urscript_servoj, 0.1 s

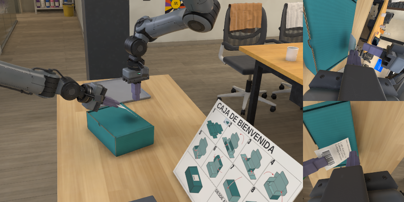R joints 38 28 -66 75 -69 -41 85, 428 -173 171, 0 0 -100, 56 -83 0, 0. L joints -3 10 -44 76 -13 -6 91, 373 -94 165, 48 -72 -50, 28 -41 87, 0. Torso joints 713. Base. Camera -777 -224 706, 91 -1 -42, 0 -100 2
servoj([0.6575, 0.4916, -1.1501, 1.3044, -1.2056, -0.7081, 1.4766]) # right
rq_move(255) # right
servoj([-0.0459, 0.1684, -0.7676, 1.3246, -0.2189, -0.1131, 1.5798]) # left
rq_move(254) # left
set_torso([0.713])
set_base([0.000, 0.000, 0.0000])

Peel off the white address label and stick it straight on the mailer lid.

servoj([-0.0477, 0.1686, -0.7684, 1.3275, -0.2164, -0.1156, 1.5783]) # left
rq_move(255) # left
